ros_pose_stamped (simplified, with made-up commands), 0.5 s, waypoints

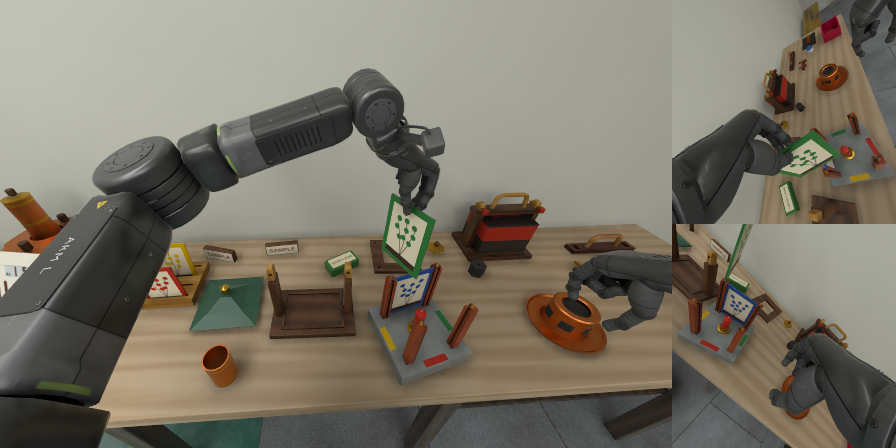R 401 -338 303, -1 -1 -100, 91 42 -1, 25, tips 15 19 124, 15 75 125, 6 43 74, -10 40 66, -21 39 59. L 514 -45 383, -1 1 -100, -66 75 1, 0, tips 15 -40 124, 24 -54 125, 6 -54 126, -10 -42 56, -22 -42 51. Base. Camera 81 15 659, 78 16 -61, 20 -98 0
right_pose: {position: {x: 0.4012, y: -0.3385, z: 0.3026}, orientation: {x: -0.538, y: -0.843, z: 0.005, w: 0.001}}
right_gripper: {position: 0.0254}
right_thumb: {thumb_x: 0.0151, thumb_y: 0.0189, thumb_z: 0.1239}
right_index: {index_x: 0.0150, index_y: 0.0752, index_z: 0.1250}
right_middle: {middle_x: 0.0063, middle_y: 0.0435, middle_z: 0.0739}
right_ring: {ring_x: -0.0097, ring_y: 0.0403, ring_z: 0.0658}
right_little: {little_x: -0.0211, little_y: 0.0390, little_z: 0.0594}
left_pose: {position: {x: 0.5138, y: -0.0452, z: 0.3829}, orientation: {x: 0.352, y: -0.936, z: -0.004, w: 0.002}}
left_gripper: {position: 0.0000}
left_thumb: {thumb_x: 0.0149, thumb_y: -0.0400, thumb_z: 0.1245}
left_index: {index_x: 0.0242, index_y: -0.0544, index_z: 0.1252}
left_middle: {middle_x: 0.0062, middle_y: -0.0542, middle_z: 0.1255}
left_ring: {ring_x: -0.0104, ring_y: -0.0423, ring_z: 0.0560}
left_little: {little_x: -0.0221, little_y: -0.0418, little_z: 0.0508}
base: {forward: 0.0000, left: 0.0000, turn_left: 0.000}

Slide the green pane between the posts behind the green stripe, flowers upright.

right_pose: {position: {x: 0.4013, y: -0.3381, z: 0.3028}, orientation: {x: -0.538, y: -0.843, z: 0.005, w: 0.001}}
right_thumb: {thumb_x: 0.0152, thumb_y: 0.0187, thumb_z: 0.1239}
right_index: {index_x: 0.0150, index_y: 0.0751, index_z: 0.1250}
right_middle: {middle_x: 0.0063, middle_y: 0.0436, middle_z: 0.0738}
right_ring: {ring_x: -0.0098, ring_y: 0.0403, ring_z: 0.0658}
right_little: {little_x: -0.0209, little_y: 0.0397, little_z: 0.0586}
left_pose: {position: {x: 0.5053, y: -0.1711, z: 0.3559}, orientation: {x: 0.254, y: -0.967, z: 0.000, w: -0.001}}
left_thumb: {thumb_x: 0.0160, thumb_y: -0.0542, thumb_z: 0.1193}
left_index: {index_x: 0.0225, index_y: -0.0475, index_z: 0.1225}
left_middle: {middle_x: 0.0056, middle_y: -0.0463, middle_z: 0.1217}
left_ring: {ring_x: -0.0106, ring_y: -0.0425, ring_z: 0.0558}
left_little: {little_x: -0.0214, little_y: -0.0410, little_z: 0.0511}
